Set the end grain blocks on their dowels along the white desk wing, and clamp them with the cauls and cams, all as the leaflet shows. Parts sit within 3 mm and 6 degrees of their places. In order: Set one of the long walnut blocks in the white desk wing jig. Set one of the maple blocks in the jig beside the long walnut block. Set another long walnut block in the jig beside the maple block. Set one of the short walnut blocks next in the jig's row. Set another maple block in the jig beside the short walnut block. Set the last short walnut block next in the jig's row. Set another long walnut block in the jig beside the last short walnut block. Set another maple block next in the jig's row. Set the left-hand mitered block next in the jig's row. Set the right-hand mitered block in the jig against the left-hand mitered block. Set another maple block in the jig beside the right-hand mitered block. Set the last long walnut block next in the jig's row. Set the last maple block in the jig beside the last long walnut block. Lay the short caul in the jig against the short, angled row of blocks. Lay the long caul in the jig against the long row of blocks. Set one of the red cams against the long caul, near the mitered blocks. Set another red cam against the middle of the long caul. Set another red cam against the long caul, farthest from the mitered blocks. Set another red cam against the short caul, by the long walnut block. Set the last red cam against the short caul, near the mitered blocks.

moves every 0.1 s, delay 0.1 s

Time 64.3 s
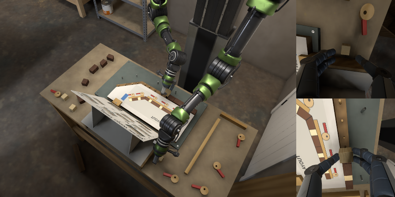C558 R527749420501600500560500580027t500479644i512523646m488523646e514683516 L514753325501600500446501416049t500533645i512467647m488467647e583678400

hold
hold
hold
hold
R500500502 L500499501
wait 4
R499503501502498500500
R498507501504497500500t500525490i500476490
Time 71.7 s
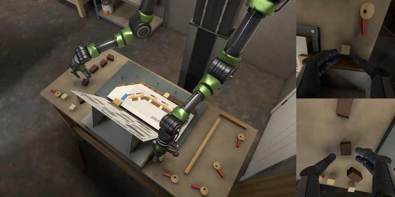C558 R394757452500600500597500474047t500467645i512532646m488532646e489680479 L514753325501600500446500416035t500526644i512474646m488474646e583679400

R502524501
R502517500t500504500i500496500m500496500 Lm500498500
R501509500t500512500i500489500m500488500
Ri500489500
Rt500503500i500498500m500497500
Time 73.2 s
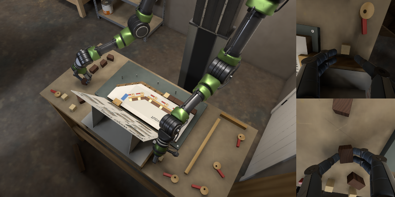C558 R394762452500600500596500473028t500479644i512523646m488523646e488679479 L514753325501600500446500416043t500530646i512471646m488471647e583679400

R531460494500492500500
R553471489500487500500
R572482485500482500500
R587492483500479499500
R594496481500477499500
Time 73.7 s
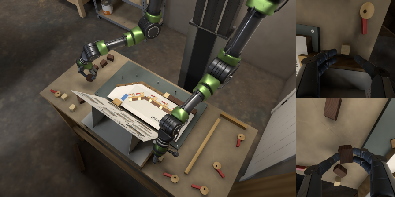C558 R410750448499600500599501487027t500479644i512523646m488523646e502684484 L514753325501600500446501416043t500530646i512471646m488471647e583679400

R597499481500476499500
R597499481500476499500
R598500481500475499500
R597500481499475499500
R598500481499475499500
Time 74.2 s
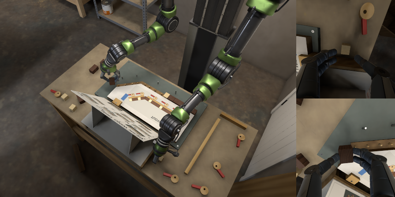C558 R446749441500600500598500518027t500479644i512523646m488523646e527686498 L514753325501600500446500416043t500530646i512471646m488471647e583679400

R598500481499476499500
R598500481499476499500
R597501481500476499500
R597501481500475499500
R595501481499475499500
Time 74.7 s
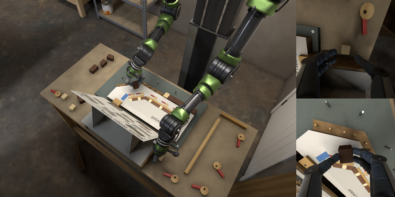C558 R483749433499600500588500548027t500479644i512523646m488523646e534682518 L514753325501600500446500416043t500530646i512471646m488471647e583678400

R590501483499475499500
R581501485499476499500
R566500488500478498500
R550500491500481498500
R533500494500485498500
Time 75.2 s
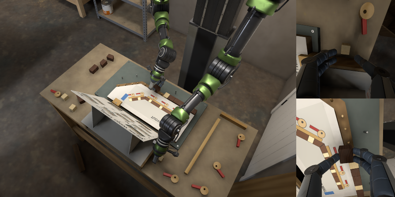C558 R513749426499600500568501573027t500479644i512523646m488523646e518681525 L514753325501600500446500416043t500530646i512471646m488471647e583678400

R520500496500490499500
Rt500525489
hold
R503500500
hold
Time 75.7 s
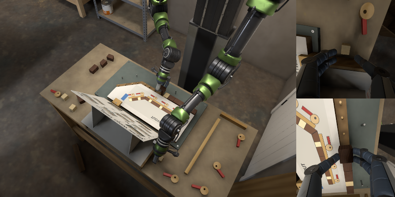C558 R520749425500600500560500580028t500479644i512523646m488523646e515681523 L514753325501600500446500416043t500530646i512471646m488471647e583678400

hold
R501500501
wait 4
R500500501
hold
hold
hold
R500503501501499499500 L501502501500501500500
R500507501502498498500 L501506501500502500500
R500511501 L501515501500503500500
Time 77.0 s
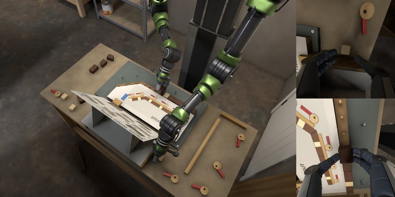C558 R520750425501600501560499580028t500479644i512523646m488523646e515681523 L514753325501600500446501416043t500530646i512471646m488471647e583678400

R500513500 L501524501500503501500
R501513499 L502531501
R502513498 L501533501499501501500
R502511498 L501527500
R501508498 L501519501t500496500i500504500m500504500
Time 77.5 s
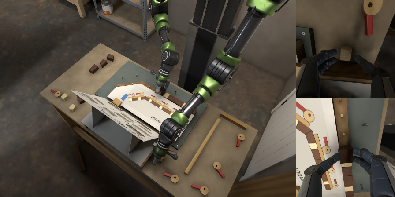C558 R520755425502600502559497581028t500479644i512523646m488523646e516682522 L514763325500600500443500418043t500530646i512471646m488471647e581677398

R501506499t500525490i500475490 L501511501t500488500i500512500m500512500
R501505500
R501506501 Lt500496499i500503500m500503500
R500506501 Lt500487495i500509497m500510497
R500506501 Lt500477489i500517493m500518493
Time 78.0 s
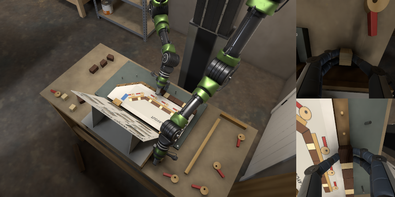C558 R520757424502600502559497581028t500478644i512523646m488523646e516682521 L514767325500600500443499418027t500522646i512478647m488478647e580676397

R500504501 Lt500473487i500522491m500522491
Lt500474487i500522491m500523491
Lt500474488i500523491
Lm500524490
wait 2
R500501501t500513496i500487496m500487496 L501496500
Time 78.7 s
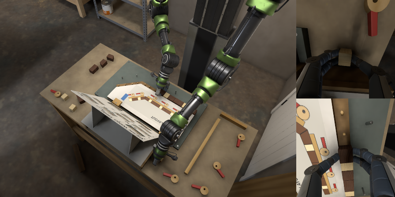C558 R520759424502600502559497581028t500478644i512523646m488523646e516682520 L514767325500600500443500418023t500519644i512479646m488479646e580676397

Rt500499500i500499500m500499500 L501491501
R500500501t500498500i500501500m500501500 L501482501
R500498500t500497500i500502500m500502500 L501475501500499500500
R500490500t500497500i500503500m500503500 L502475501500495500500
R499482501t500493501i500506500m500507500 L506480502500488500500
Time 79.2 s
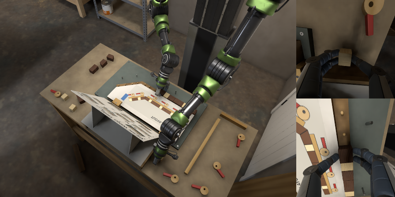C558 R520758424502600502559497581033t500475644i512525646m488525646e516682521 L514762325500600499444499417023t500519644i512479646m488479646e581677398

R492481505500503500500t500493501i500506500 L511487504500475500500
R481486511500507500500t500494501 L517493506500463500500
R462492521501514501500 L520497507500454500500
R443496529500521501500 L520499506499452500500
R428498537500526501500t500499500 L517503504499459500500
